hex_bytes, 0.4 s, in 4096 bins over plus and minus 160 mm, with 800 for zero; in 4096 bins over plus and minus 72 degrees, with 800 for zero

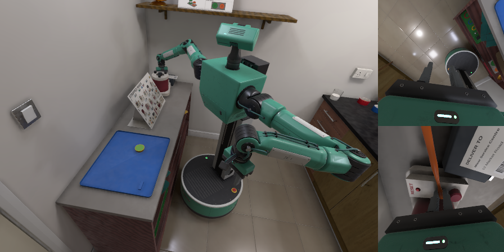R -218 810 1730, 6 98 -18, 95 0 32, 11. L 206 585 417, 0 100 1, -52 0 85, 42. Base. Camera 900, 4 63 77, 100 -7 0

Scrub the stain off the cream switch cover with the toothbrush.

7CB807809800800800FF68018047FF8008008009D6800800800
